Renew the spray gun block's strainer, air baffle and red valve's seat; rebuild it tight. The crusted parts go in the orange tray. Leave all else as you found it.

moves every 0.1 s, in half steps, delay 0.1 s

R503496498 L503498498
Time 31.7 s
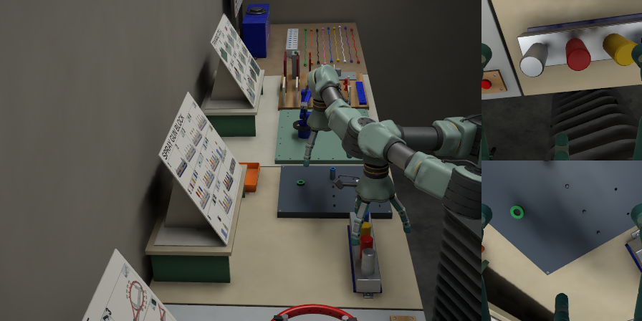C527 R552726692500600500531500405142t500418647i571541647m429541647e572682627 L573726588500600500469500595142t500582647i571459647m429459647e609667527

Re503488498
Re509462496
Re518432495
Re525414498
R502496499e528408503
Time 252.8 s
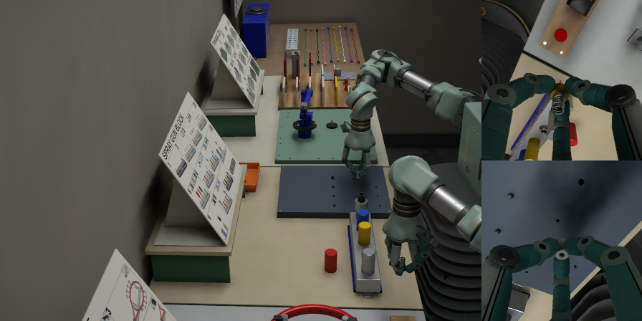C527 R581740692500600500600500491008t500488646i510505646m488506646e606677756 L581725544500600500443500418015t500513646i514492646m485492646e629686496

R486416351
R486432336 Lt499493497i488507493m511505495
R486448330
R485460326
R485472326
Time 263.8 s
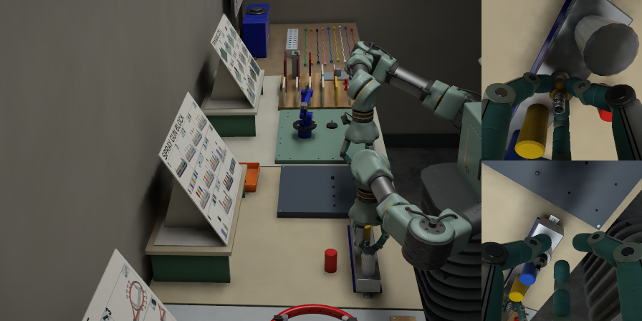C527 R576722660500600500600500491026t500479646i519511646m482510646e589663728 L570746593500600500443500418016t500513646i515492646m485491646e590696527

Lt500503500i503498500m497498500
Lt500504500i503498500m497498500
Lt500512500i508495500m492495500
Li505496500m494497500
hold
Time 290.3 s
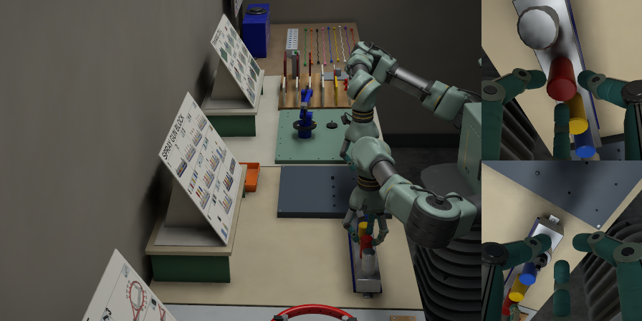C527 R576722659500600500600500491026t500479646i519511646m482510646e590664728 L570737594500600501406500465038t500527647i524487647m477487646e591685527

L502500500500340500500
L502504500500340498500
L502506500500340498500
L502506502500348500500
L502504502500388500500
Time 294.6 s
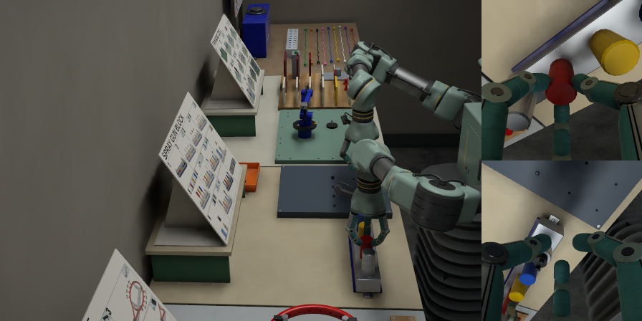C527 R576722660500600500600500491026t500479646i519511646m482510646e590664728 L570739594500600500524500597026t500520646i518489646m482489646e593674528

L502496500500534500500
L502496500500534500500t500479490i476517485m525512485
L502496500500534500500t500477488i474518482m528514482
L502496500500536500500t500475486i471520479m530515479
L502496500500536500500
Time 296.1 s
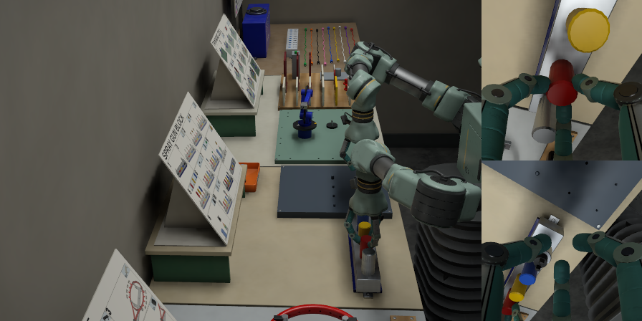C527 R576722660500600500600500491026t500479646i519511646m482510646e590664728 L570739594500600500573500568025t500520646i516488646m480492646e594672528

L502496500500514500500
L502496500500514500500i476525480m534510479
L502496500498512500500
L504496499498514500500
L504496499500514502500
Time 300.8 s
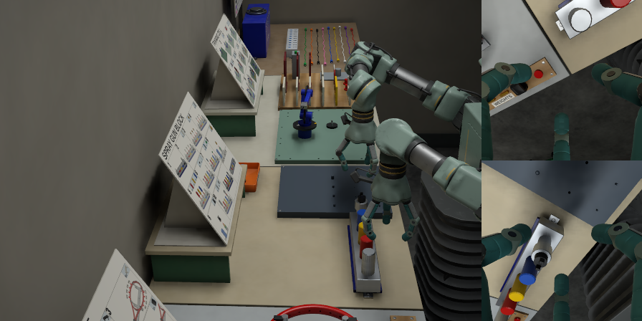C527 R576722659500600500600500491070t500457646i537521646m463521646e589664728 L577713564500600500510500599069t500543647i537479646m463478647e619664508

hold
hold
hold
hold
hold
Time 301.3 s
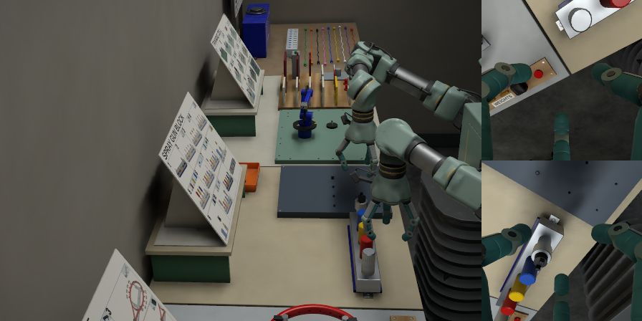C527 R576722659500600500600500491070t500457646i537521646m463521646e589664728 L577713564500600500510500599069t500543646i537479646m463478647e619664508

done
